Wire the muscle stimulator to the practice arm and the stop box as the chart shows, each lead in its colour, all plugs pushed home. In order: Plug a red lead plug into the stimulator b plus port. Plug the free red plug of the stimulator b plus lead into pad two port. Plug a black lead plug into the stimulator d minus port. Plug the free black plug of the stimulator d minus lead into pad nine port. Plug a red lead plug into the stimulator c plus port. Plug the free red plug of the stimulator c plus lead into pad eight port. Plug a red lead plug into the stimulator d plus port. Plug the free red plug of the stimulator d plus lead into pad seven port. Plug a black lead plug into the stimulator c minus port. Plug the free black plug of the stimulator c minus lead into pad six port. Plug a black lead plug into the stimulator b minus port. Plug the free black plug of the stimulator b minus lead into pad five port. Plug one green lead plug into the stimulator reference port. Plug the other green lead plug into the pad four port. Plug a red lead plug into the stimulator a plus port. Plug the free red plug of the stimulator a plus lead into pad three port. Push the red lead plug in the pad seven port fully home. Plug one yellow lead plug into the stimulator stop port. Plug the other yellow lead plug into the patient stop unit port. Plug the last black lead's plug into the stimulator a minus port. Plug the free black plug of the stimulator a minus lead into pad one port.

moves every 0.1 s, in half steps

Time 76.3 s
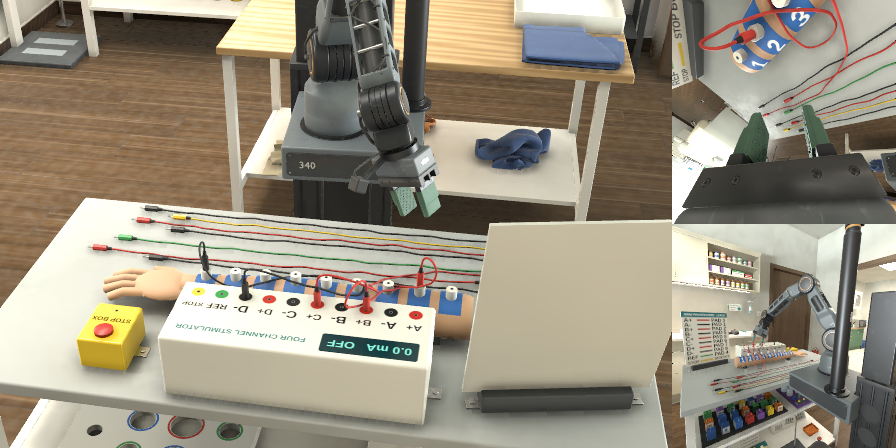C533 R537715587535592485433536565043e506625666

R575514532518522476500
R576516529519522478500
R578516525519522478500
R578520519518522476500
R577524513518522476500
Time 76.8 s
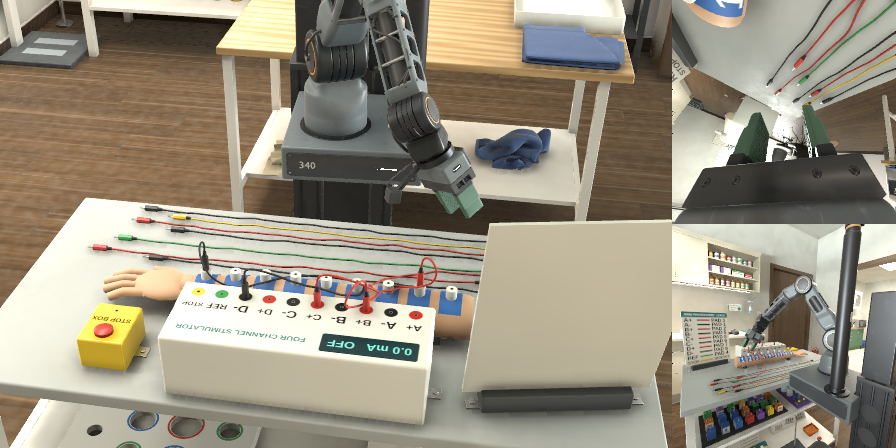C533 R558719594552585491457535583043e512627664

R579524508518522476500
R578526505518522476500
R577528499519524478500
R574530495519524478500
R574532495518522476500
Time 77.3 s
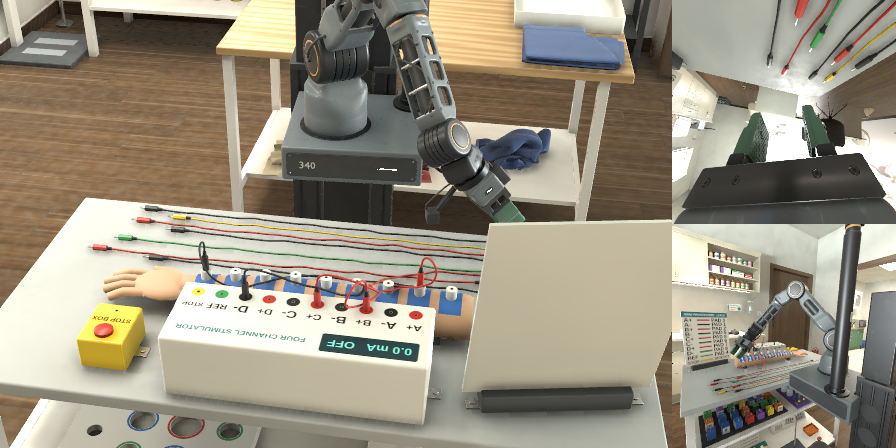C533 R579727595567574493482525595043e520635657

R572534495518522476500
R572536493516522477500
R568540494516524477500
R564546495518524476500
R555548492517522479500
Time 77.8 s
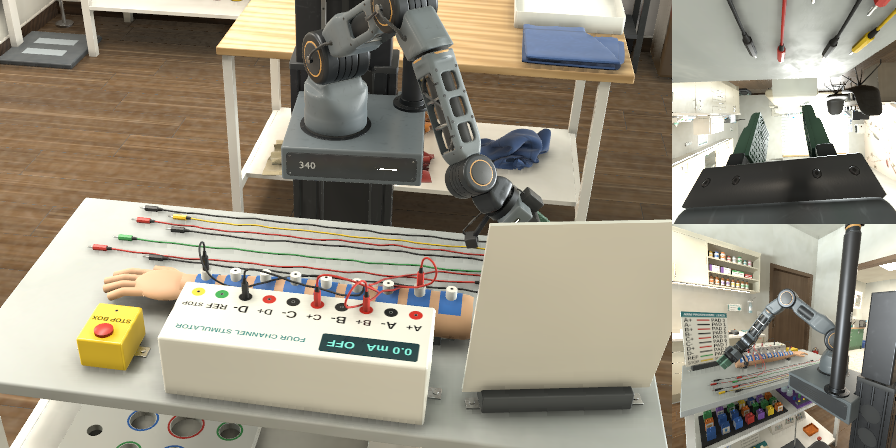C533 R598737594579560489507509599043e530647651

R541548493513518481500
R526544495510514486500
R515536495505508493500
R510522496
R504510499
